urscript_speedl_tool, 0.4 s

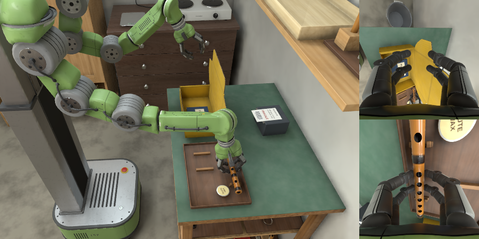R 200 859 651, 25 97 2, -97 25 -8, 16, tips 18 -16 146, 18 16 146, -18 16 146, -18 -16 146. L 75 646 1150, 50 87 5, 86 -50 7, 34, tips 18 25 147, 18 -25 147, -18 -25 147, -18 25 146. Base. Camera 894, 0 68 73, 100 0 0

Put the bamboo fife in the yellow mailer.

speedl(in_tool([-0.054, 0.066, -0.165, -0.04, 0.02, 0.00]), a=5) # right
rq_move(253) # right
set_thumb([0.000, 0.000, 0.000]) # right
set_index([0.000, 0.000, 0.000]) # right
set_middle([0.000, 0.000, 0.000]) # right
set_ring([0.000, 0.000, 0.000]) # right
speedl(in_tool([0.000, 0.000, 0.000, 0.00, 0.00, 0.00]), a=5) # left
rq_move(185) # left
set_thumb([0.000, 0.000, 0.000]) # left
set_index([0.000, 0.000, 0.000]) # left
set_middle([0.000, 0.000, 0.000]) # left
set_ring([0.000, 0.000, 0.000]) # left
set_base([0.000, 0.000, 0.000])
